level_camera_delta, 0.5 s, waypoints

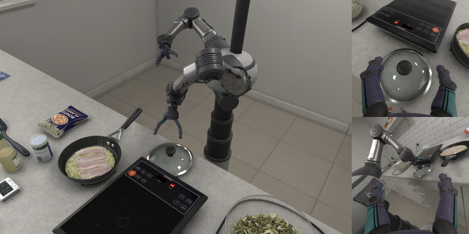R -38 576 1177, 10 7 -99, -91 41 -6, 83, tips 0 -50 96, 8 49 97, -8 49 97. L -25 680 778, -16 62 -76, -98 1 21, 83, tips 0 48 96, 8 -47 96, -8 -47 97. Camera 797, 0 61 79, 100 -1 0

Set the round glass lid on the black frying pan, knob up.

R500501500 L512503493501496501500t500499500i500500500m500500500
